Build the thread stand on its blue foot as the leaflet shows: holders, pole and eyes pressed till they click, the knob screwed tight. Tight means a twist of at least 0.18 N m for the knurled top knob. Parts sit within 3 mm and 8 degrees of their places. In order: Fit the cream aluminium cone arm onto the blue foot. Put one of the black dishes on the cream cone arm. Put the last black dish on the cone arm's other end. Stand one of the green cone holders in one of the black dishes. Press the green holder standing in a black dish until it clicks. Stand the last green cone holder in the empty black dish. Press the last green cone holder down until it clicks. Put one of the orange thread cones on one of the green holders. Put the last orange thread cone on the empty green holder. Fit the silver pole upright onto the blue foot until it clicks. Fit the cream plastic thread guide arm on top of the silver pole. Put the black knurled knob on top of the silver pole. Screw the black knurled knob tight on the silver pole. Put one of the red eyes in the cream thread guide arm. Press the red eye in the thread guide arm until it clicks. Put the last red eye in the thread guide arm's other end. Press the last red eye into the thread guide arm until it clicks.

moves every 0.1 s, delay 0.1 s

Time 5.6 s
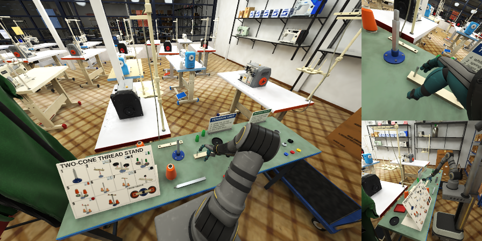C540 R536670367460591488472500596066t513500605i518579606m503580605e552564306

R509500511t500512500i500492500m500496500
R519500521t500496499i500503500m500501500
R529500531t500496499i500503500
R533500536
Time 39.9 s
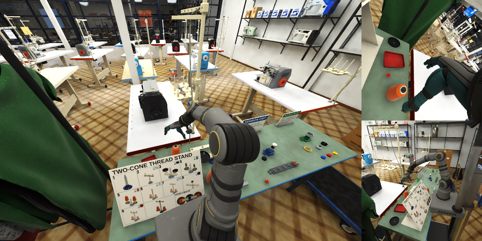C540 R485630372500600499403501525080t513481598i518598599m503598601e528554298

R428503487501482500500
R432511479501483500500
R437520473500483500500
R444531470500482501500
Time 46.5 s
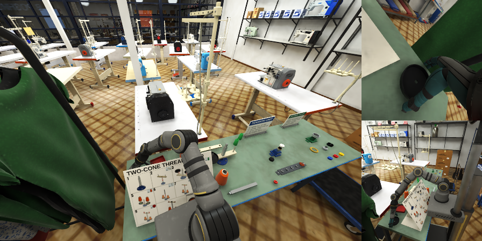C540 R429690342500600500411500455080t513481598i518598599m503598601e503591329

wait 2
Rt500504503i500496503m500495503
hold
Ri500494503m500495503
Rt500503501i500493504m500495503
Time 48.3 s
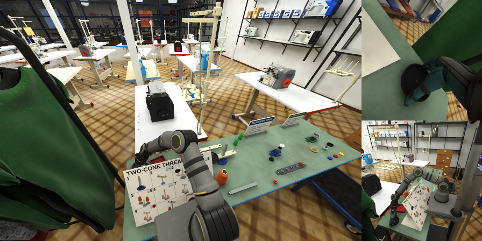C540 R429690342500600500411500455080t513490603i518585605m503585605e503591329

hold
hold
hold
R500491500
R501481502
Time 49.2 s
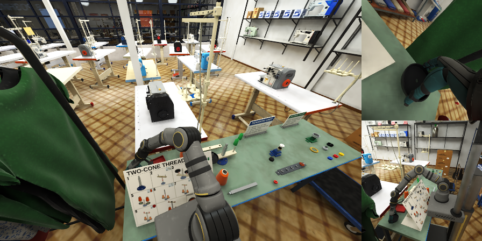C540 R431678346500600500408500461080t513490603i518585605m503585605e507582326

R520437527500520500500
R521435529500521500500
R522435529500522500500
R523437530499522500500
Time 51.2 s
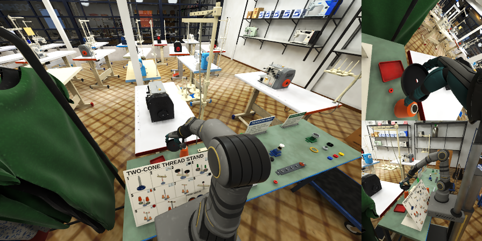C540 R490636361499600500415499552080t513490603i518585605m503585605e525550283

hold
hold
B500498500
B498491500
B496482500
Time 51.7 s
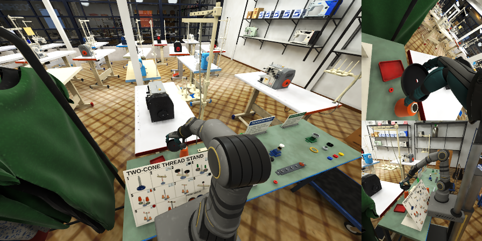C540 R490636361500600500415500552080t513490603i518585605m503585605e526549283

B495472500
B493463500
B491455500
B490448501
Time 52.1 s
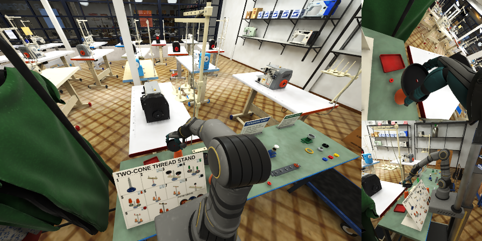C540 R490636361500600500415500552080t513490603i518585605m503585605e526550283

B489442501
B488438500
B487434500
B487431500
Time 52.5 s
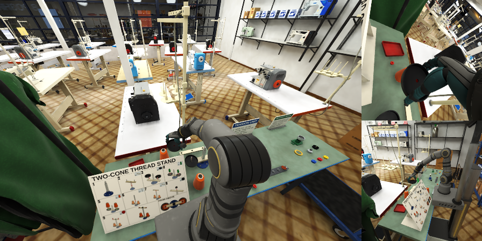C540 R490636361500600500415500552080t513490603i518585605m503585605e525550283

B487430501
B487432501
B487434500
B488437500
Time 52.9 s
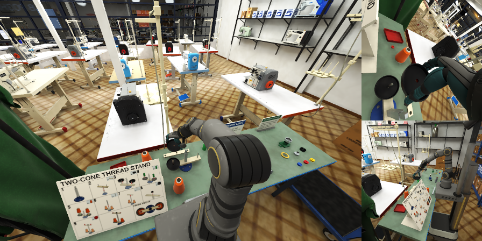C540 R490636361500600500415499552080t513490603i518585605m503585605e525550283

R500500500 B489441500
B490447500
B491454500
B492462501
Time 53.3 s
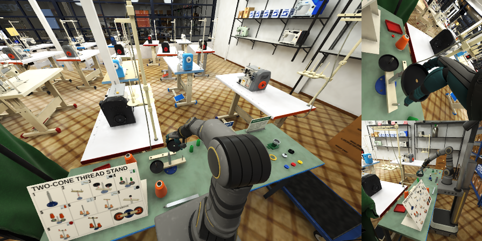C540 R489636361499600500415499552080t513490603i518585605m503585605e524550283

B494471501
B496480500
B498490500
hold
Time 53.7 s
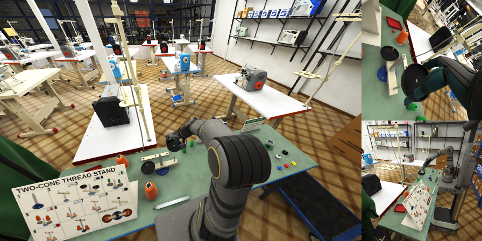C540 R489636360499600500415499552080t513490603i518585605m503585605e524550283

hold
hold
hold
R501502501
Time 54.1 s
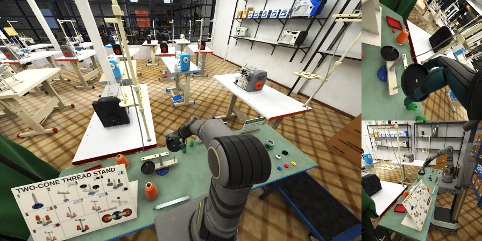C540 R490636361500600500415499552080t513490603i518585605m503585605e525550283

R500515501
R499530501
R498546502t501513503i499492502m500494501
R498553502
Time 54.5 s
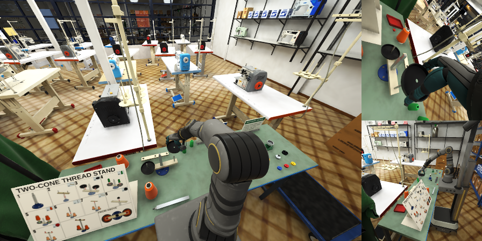C540 R489643361499600500415499552080t513490603i518585605m503585605e526551288

R499551502
R499542501
R499527501
R500514500
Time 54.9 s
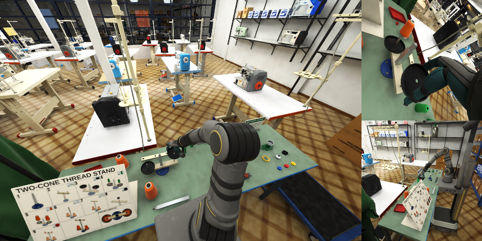C540 R489657361499600500415500552080t513490603i517585605m503584606e530554298

hold
hold
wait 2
Rt499514503m501495500
hold
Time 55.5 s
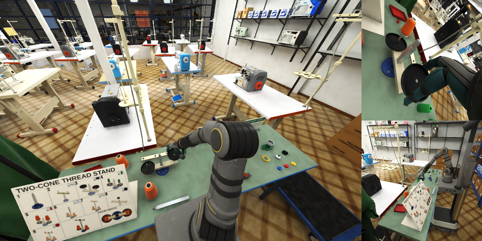C540 R489659361500600500415500552080t513490603i517585605m503584606e530555299

R499500501
hold
hold
hold
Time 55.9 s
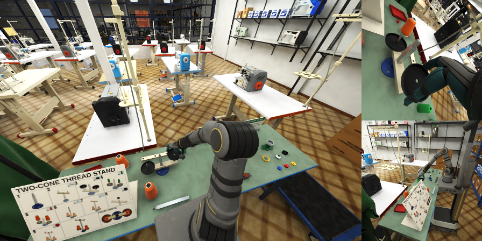C540 R489659361500600500415500552080t513490603i517585605m504584605e530555300

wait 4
R499502499501500498500
R499504497502500497500
R498507497
R499509498501500498500
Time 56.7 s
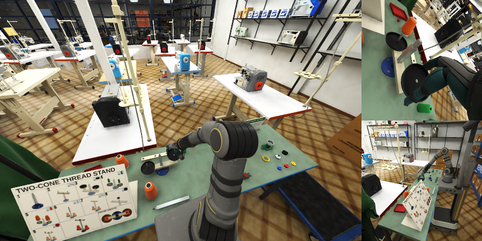C540 R488660361502600502415501552080t513490603i517585605m504584605e530555300

R500510500
R500510500
R500511500
R500512500
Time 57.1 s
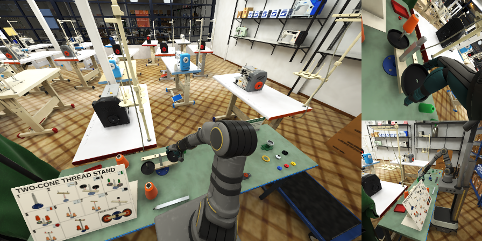C540 R488663360503600502415501552080t513490603i517585605m504584605e531556302

R500517500i501492501m499495500
R501522501
R500526501
R500527501
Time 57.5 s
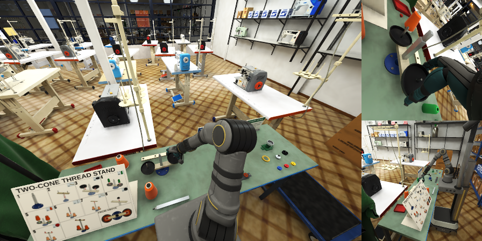C540 R488669361503600502415501552080t513490603i518584605m503584605e535560308

R500523500e532524521
R500517500e531522516
Re523515509
hold
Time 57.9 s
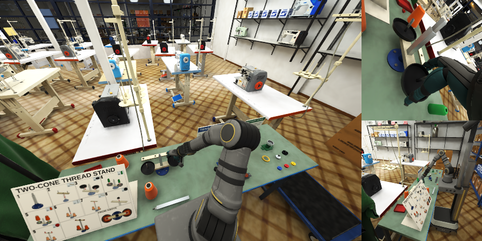C540 R488676360503600502415501552080t513490603i519584605m503584605e544567313

hold
hold
hold
Rt500510503i499494502m500496501
Rt500503501i500498501m500499500
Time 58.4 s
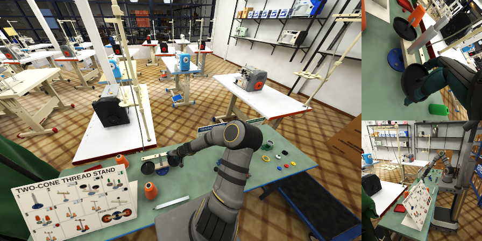C540 R488676361503600502415501552080t513490603i519584605m503584605e545568314

Rt500499500i500501500m500501500
Rt500499500m500501500
Rt500499499i500502500m500502500
Rt500498499i500502500m500503500
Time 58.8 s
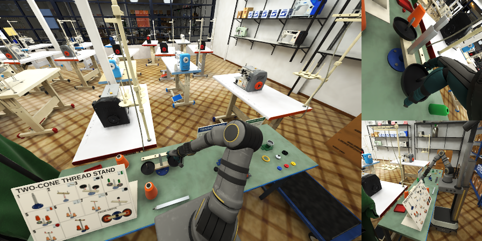C540 R488676361503600502415501552080t513488603i518586605m503586605e545568314

Rt500494496i500505498m500507498
Rt499491495i500510495m500511496
Rt500494496i499509495m501509496
Rt500498499i499507496
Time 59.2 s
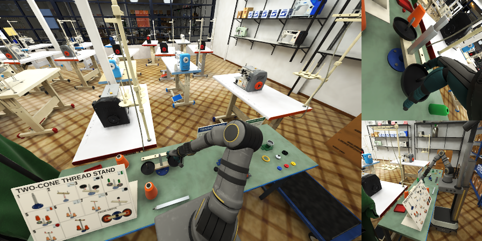C540 R488676361503600502415501552080t512481599i518592603m503594603e545568314

Rt501501501i500504497
Ri500503497
hold
hold
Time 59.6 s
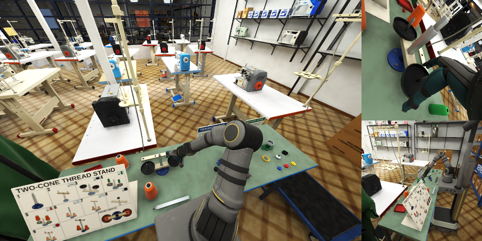C540 R488676361503600502415501552080t513481599i517594602m504597601e545568314

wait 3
R500494500
R500488500
R501478501
R502470503500501500500
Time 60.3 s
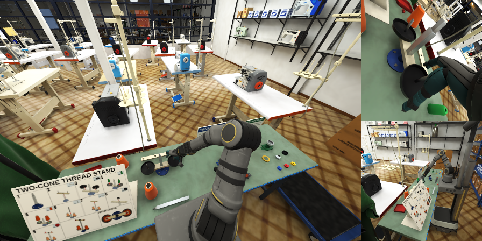C540 R488673360503600502415501552080t513481599i517594602m504597601e540564311

R503465505
R503465506
R503474504499501500500
hold
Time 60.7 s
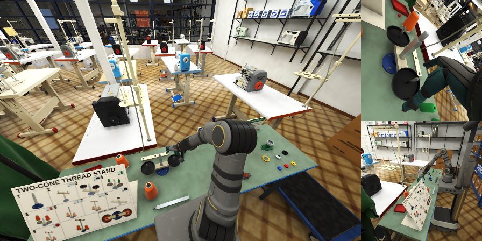C540 R489663362503600502415501553080t513481599i517594602m504597601e532556303

R501493501
hold
hold
hold
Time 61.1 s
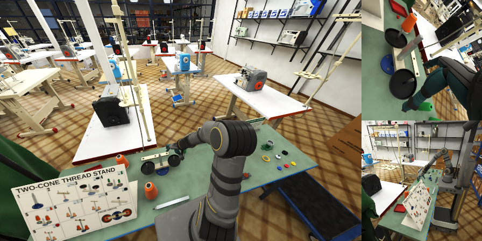C540 R489661362503600501416502554080t513481599i517594602m504597601e530556301

R510502513501504500500t500504502i500496502m500497502
R520504526501508501500t500509504i500487503m500491504
R530506540500512501500t500512505i500484503m500488504
R536507548500515501500t500512503i500489501m500488502
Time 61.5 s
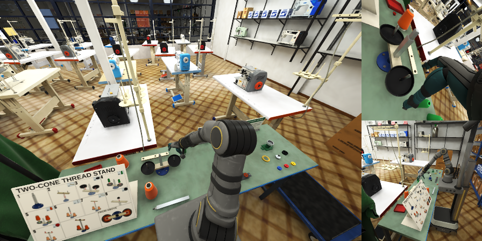C540 R494662368502600502419501559080t513488602i517582605m504590604e532557304

R539508552500516501500t500510502i500495500m500490501
R540509553500516501500t500507501i500497500
R541510554500516501500t500503500m500494500
R541510553499516501500m500495500
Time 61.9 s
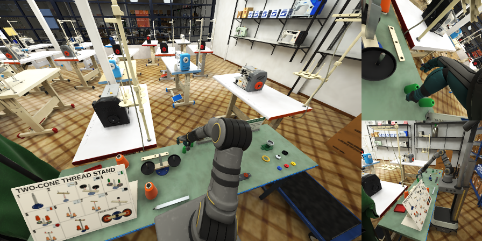C540 R506665384501600501430500572067t513498605i517576605m504580605e535563312

R538509550500515501500t500504500m500496500
R535508546500514500500t500505500i500497500m500499500
R529507538500511500500t500503500i501500500m500499500
R523505530500509500500t500503500i500498500m500498500
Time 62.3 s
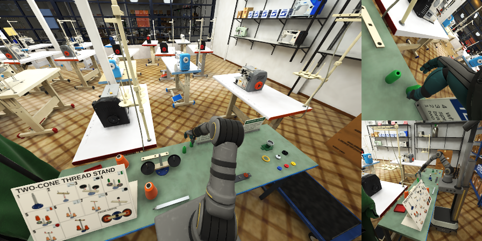C540 R517668399500600500442500581060t513502604i517575605m504577605e535570320

R514503519t500501500i500501500m500499500
hold
hold
hold
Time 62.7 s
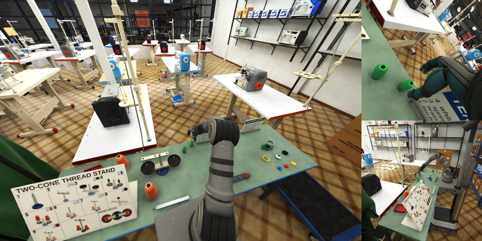C540 R520669403500600500446500584059t513503604i517575605m504575605e535573322

hold
R500500500
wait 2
R501509500t500505500i500495500m500495500
R502518500
R502527500t500505500i500495500m500495500
R501530500t499505500i500495500m500495500
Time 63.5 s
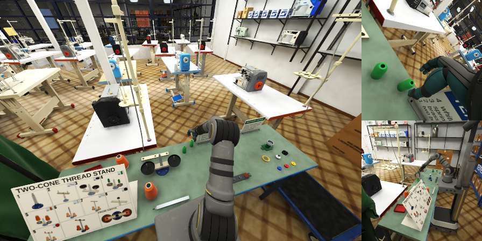C540 R521672403500600500446500584051t513507604i517571605m504571605e537575324

R500527500t499505500i500495500m500495500
R500522500i500495500m500495500
R500514500t500504500i500495500m500495500
Rt500504500i500495500m500495500
